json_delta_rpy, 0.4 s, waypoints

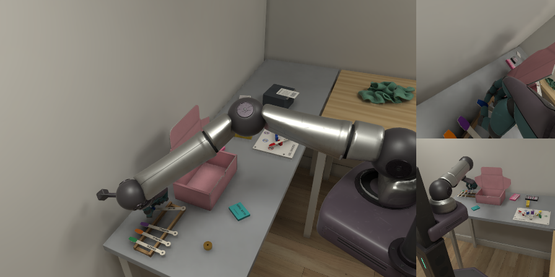R 588 343 38, 1 -8 -100, 63 -78 7, 2, tips 18 33 107, 19 57 108, 7 44 64, -10 41 57, -22 41 52. Base. Camera -85 689 840, 60 -53 -59, -69 -72 -5

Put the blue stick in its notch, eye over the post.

{"arm": {"position": {"x": -7.5, "y": 7.4, "z": 9.4}, "grip": 0.00, "thumb": {"thumb_x": 0.7, "thumb_y": 5.5, "thumb_z": -2.2}, "index": {"index_x": 0.8, "index_y": -5.0, "index_z": -2.4}, "middle": {"middle_x": 0.0, "middle_y": 1.0, "middle_z": -1.4}, "ring": {"ring_x": 0.0, "ring_y": 2.2, "ring_z": -1.2}, "little": {"little_x": 0.0, "little_y": 1.1, "little_z": -1.2}}, "base": {"forward": 0.1, "left": 0.0, "turn_left": 0.0}}
